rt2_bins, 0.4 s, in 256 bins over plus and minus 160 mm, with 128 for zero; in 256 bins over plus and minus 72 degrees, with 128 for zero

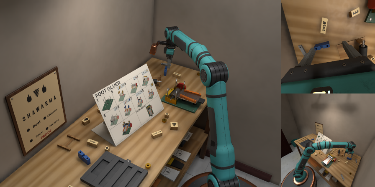R 677 -550 109, -1 0 -100, -33 94 1, 91. Base. Camera -43 1081 1110, 41 -70 -58, -86 -51 2

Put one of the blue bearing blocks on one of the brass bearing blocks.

0 147 114 108 128 128 130 44 128 128 128
